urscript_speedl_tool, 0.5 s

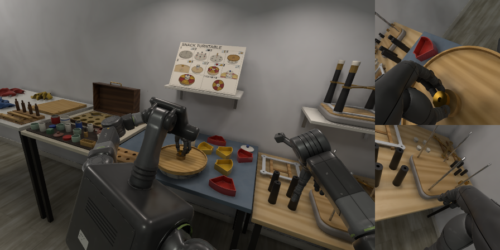R 416 399 498, 0 100 0, 91 0 41, 96, tips 15 -12 123, 21 106 124, 4 106 125, -13 107 122, -28 104 102. L 11 503 898, 1 100 0, -72 1 69, 21, tips 18 -26 124, 23 -62 125, 6 -63 125, -10 -43 56, -22 -42 51. Base. Camera 594, 3 37 93, 100 -8 0

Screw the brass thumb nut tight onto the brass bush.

speedl(in_tool([0.000, 0.001, 0.001, 0.00, 0.00, 0.00]), a=5) # right
rq_move(0) # right
set_thumb([0.000, 0.000, 0.000]) # right
set_index([0.000, 0.000, 0.000]) # right
set_middle([0.000, 0.000, 0.000]) # right
set_ring([0.000, 0.000, 0.000]) # right
set_little([0.000, 0.000, 0.000]) # right
speedl(in_tool([0.002, 0.002, -0.001, 0.00, 0.01, 1.51]), a=5) # left
rq_move(238) # left
set_thumb([-0.002, -0.002, 0.000]) # left
set_index([0.000, 0.000, 0.000]) # left
set_middle([0.000, 0.000, 0.000]) # left
set_ring([0.000, 0.000, 0.000]) # left
set_little([0.000, 0.000, 0.000]) # left
set_base([0.000, 0.000, 0.000])
